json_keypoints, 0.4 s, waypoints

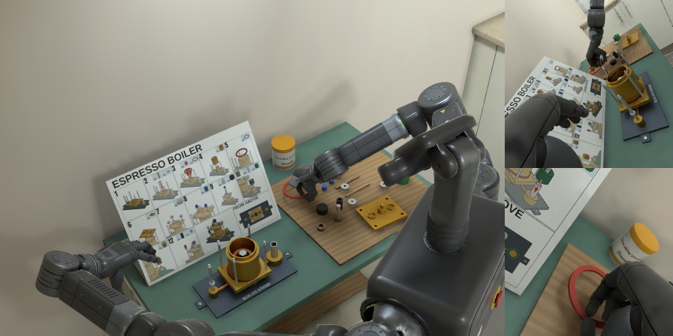R 491 -360 47, 0 0 -100, 89 -45 0, 0, tips 18 37 106, 19 54 108, 7 44 68, -10 41 60, -22 41 55. L 596 193 208, -4 -28 -96, 10 95 -28, 96, tips 15 12 123, 21 -106 124, 4 -106 125, -13 -107 122, -28 -104 102. Base. Camera -147 727 1281, 45 -60 -66, -83 -56 -6
{"right": {"points": [491.2, -360.0, 167.4, 482.2, -355.2, 47.5, 500.0, -364.3, 47.4], "thumb": [17.7, 36.6, 105.7], "index": [18.8, 54.1, 107.6], "middle": [6.6, 43.7, 67.6], "ring": [-9.6, 41.1, 60.0], "little": [-21.6, 40.5, 54.6]}, "left": {"points": [600.9, 226.3, 323.6, 602.0, 248.2, 192.1, 590.7, 137.5, 224.8], "thumb": [15.0, 12.0, 123.1], "index": [21.1, -105.7, 124.2], "middle": [4.0, -106.2, 125.3], "ring": [-12.5, -106.9, 121.5], "little": [-28.1, -104.4, 102.2]}, "base": [0.0, 0.0, 0.000]}

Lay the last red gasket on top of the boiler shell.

{"right": {"points": [483.7, -295.5, 225.3, 475.4, -292.0, 105.2, 493.7, -301.3, 105.4], "thumb": [17.8, 38.5, 104.8], "index": [19.2, 51.8, 106.1], "middle": [6.5, 43.8, 67.8], "ring": [-9.7, 41.4, 59.5], "little": [-21.2, 40.6, 54.5]}, "left": {"points": [600.6, 226.6, 323.7, 601.8, 248.5, 192.2, 590.5, 137.8, 224.9]}, "base": [-0.1, -0.1, 0.000]}
